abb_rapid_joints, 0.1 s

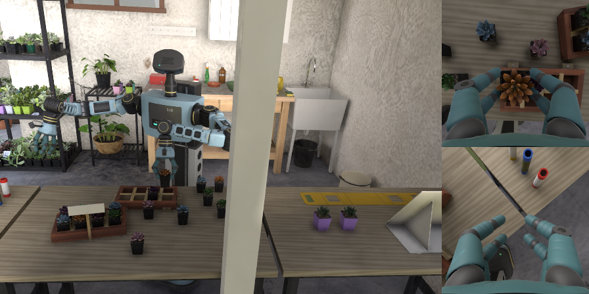R joints 55 69 -36 100 -113 95 -55, 531 -420 212, 36 -10 -93, -26 -97 1, 30, tips 19 -23 131, 19 23 131, -19 23 131, -19 -23 131. L joints 82 50 -78 130 -111 102 11, 424 173 163, 31 15 -94, 44 -90 0, 42, tips 19 28 131, 19 -29 131, -19 -29 131, -19 29 131. Torso joints 667. Base. Camera 1606 856 886, -87 -31 -39, -36 93 5
T_ROB_R: MoveAbsJ [54.6,68.5,-35.8,99.9,-113.1,94.6,-54.9], vmax, fine, tool0;
T_ROB_R: g_MoveTo 29.7;
T_ROB_R: Set_thumb [18.6,-23.1,131.1];
T_ROB_R: Set_index [18.6,22.7,130.9];
T_ROB_R: Set_middle [-18.6,22.7,131.1];
T_ROB_R: Set_ring [-18.6,-22.8,131.2];
T_ROB_L: MoveAbsJ [81.7,50.4,-78.4,129.5,-110.9,101.8,11.2], vmax, fine, tool0;
T_ROB_L: g_MoveTo 41.6;
T_ROB_L: Set_thumb [18.6,28.4,130.6];
T_ROB_L: Set_index [18.6,-29.4,131.1];
T_ROB_L: Set_middle [-18.6,-28.8,131.2];
T_ROB_L: Set_ring [-18.6,28.6,130.9];
Set_torso [666.7];
Set_base [0.0,0.0,0.0];

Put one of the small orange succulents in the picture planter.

T_ROB_R: MoveAbsJ [54.3,68.6,-35.5,99.9,-113.1,94.5,-54.9], vmax, fine, tool0;
T_ROB_R: g_MoveTo 29.5;
T_ROB_R: Set_thumb [18.6,-23.2,131.1];
T_ROB_R: Set_index [18.6,22.8,130.8];
T_ROB_R: Set_middle [-18.6,21.9,131.0];
T_ROB_R: Set_ring [-18.6,-22.1,131.1];
T_ROB_L: MoveAbsJ [84.4,38.0,-83.7,131.1,-109.7,103.5,25.3], vmax, fine, tool0;
T_ROB_L: g_MoveTo 26.9;
T_ROB_L: Set_thumb [18.6,18.8,128.3];
T_ROB_L: Set_index [18.6,-14.4,127.3];
T_ROB_L: Set_middle [-18.6,-13.8,127.5];
T_ROB_L: Set_ring [-18.6,13.9,127.3];
Set_torso [667.8];
Set_base [0.0,-0.1,0.0];
